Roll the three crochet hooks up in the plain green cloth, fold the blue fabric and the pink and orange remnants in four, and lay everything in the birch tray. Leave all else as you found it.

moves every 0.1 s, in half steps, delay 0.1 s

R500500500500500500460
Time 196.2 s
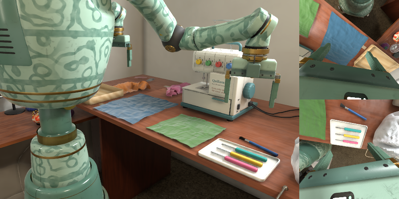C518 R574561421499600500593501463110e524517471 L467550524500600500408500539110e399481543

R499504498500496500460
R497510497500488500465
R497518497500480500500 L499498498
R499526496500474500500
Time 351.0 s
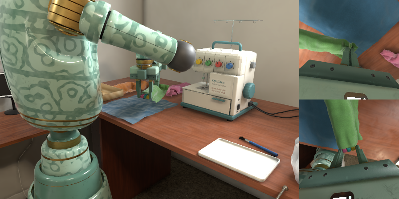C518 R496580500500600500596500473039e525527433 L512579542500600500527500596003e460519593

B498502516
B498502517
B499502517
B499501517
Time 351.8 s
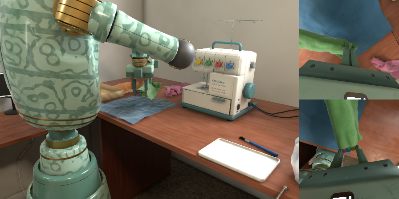C518 R491580508500600500598500483039e526527444 L503578552500600500518500598003e446519597

B499501510
B499501507
B500500505
hold
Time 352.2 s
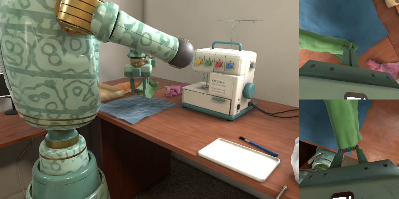C518 R489580510500600500599500485039e526527447 L500578554500600500515500599003e442519598

B500500503
B499501506
B499501507
hold
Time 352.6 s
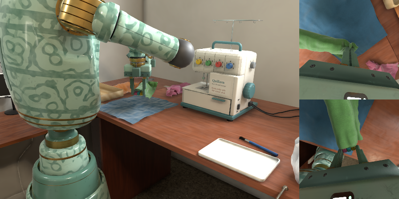C518 R488580511500600500599500487039e526527449 L499578555500600500514500599003e440519599

B500500502
B501500503
B501500505
B501500506
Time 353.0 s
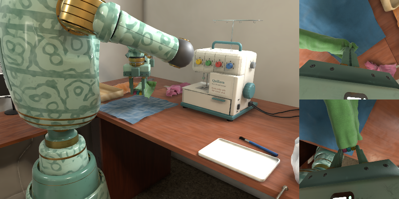C518 R488580512500600500599500488039e527527450 L498578556500600500513500599003e439519599

B501500508
B501500510
B502500511
B502500513
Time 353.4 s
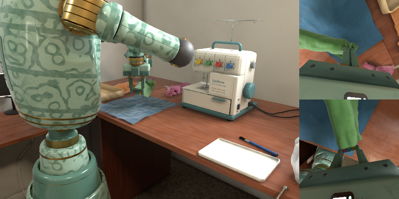C518 R487580514500600500600500490039e528527453 L496578559500600500510500599003e436519600

B502500514
B502500515
B502500516
B503500517
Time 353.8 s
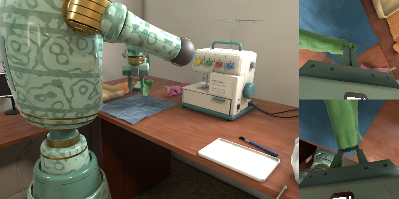C518 R486580517500600500600500494039e529527459 L493578562500600500506500600003e431519601

B503500517
B503500518
B502500518
B502500517
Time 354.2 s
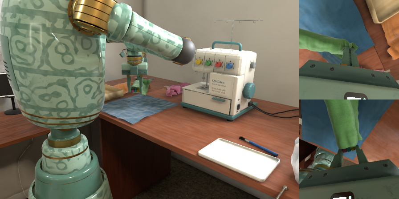C518 R485580522500600500600500500039e531527465 L489578567500600500501500600003e425519602

B503500517
B503499517
B502499517
B502500515
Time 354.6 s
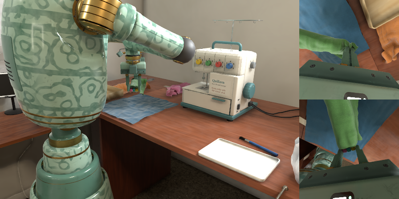C518 R483580525500600500600500505039e532527471 L485579571500600500495500600003e419519602

B502500514
B502500513
B502500512
B502500510
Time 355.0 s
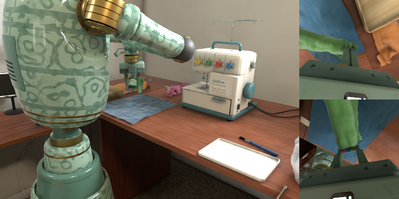C518 R481580528500600500600500509039e532527476 L482578574500600500491500600003e415519603

B501500509
B501500508
B501500506
B501500503
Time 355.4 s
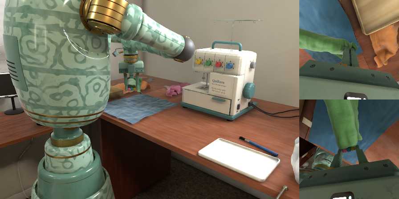C518 R480580530500600500599500511039e533527479 L479578576500600500489500599003e412519603

hold
B500500501
B500500503
B501500506
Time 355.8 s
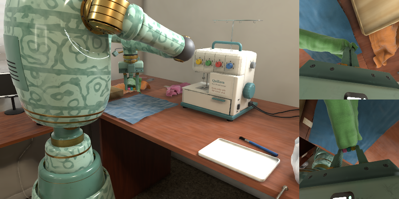C518 R480580531500600500599500512039e533527480 L479578576500600500488500599003e412519603

B501500508
B501500510
B502500512
B502500514
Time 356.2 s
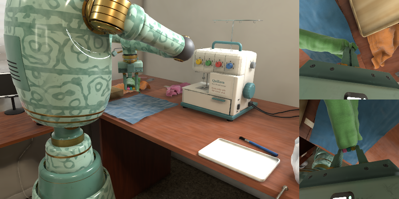C518 R479580532500600500599500515039e533527483 L477578578500600500486500599003e408519603

B502500515
B502500516
B503500517
B503500517
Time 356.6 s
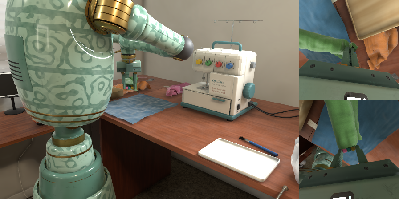C518 R477580536500600500598500519039e533527489 L472578581500600500481500598003e403519603

B503500517
B502500516
B502500515
B502500514
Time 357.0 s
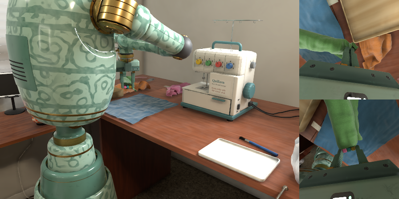C518 R474580539500600500597500524039e533527495 L468578584500600500476500597003e397519602

B502500512
B501500510
B501500508
B501500505
